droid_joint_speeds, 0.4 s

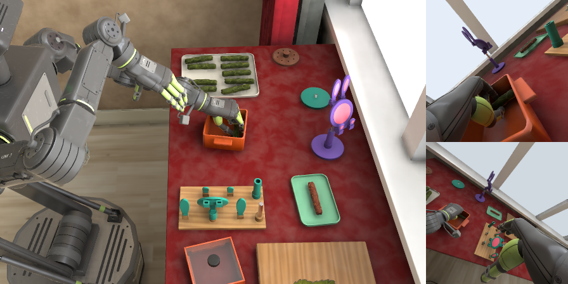R joints 124 18 -81 99 -92 98 -99, 426 2 323, 0 0 -100, 100 0 0, 96, tips 15 -12 123, 21 106 124, 4 106 125, -13 107 122, -28 104 102. L joints 37 31 -36 103 10 -65 41, 610 187 23, 39 -1 -92, -92 1 -39, 6, tips 17 -33 122, 16 -62 125, 7 -44 64, -10 -42 57, -22 -41 53. Torso joints 316. Base. Camera 660 -815 1142, -8 64 -76, 99 12 0

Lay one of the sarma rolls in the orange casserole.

[0.00, 0.00, 0.00, 0.00, 0.00, 0.00, 0.00, 0.00, 0.000, 0.000, 0.000, 0.000, 0.000, 0.000, 0.000, 0.000, 0.000, 0.000, 0.000, 0.000, 0.000, 0.000, 0.000, 0.00, 0.00, 0.00, 0.00, 0.00, 0.00, 0.00, 0.75, 0.000, 0.023, 0.003, -0.002, -0.022, 0.002, 0.000, 0.000, 0.005, 0.000, 0.002, 0.005, 0.000, 0.000, 0.000, 0.000, 0.000, 0.000, 0.000]
